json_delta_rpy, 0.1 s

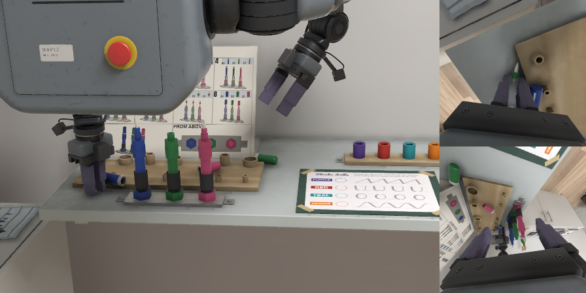R 466 -215 198, -30 54 -79, -88 -47 1, 94. L 390 192 14, 1 0 -100, 87 -49 0, 19. Base. Camera -1018 -364 621, 93 17 -33, 17 -98 -4

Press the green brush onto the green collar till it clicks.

{"left": {"position": {"x": -0.5, "y": -0.3, "z": -0.2}}}
